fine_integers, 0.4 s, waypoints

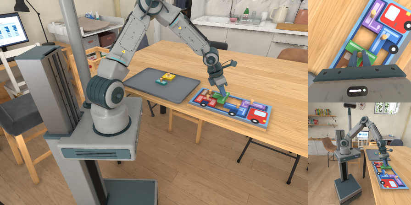R 595 235 56, 43 4 -90, 7 -100 -1, 15. Base. Camera 272 -596 555, -4 83 -56, 100 3 -2
59481,23498,5643,-30380,-1058,-6942,1526,0,0,0

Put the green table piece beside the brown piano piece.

59488,23298,5243,-30380,-1059,-6947,820,-6,3,3
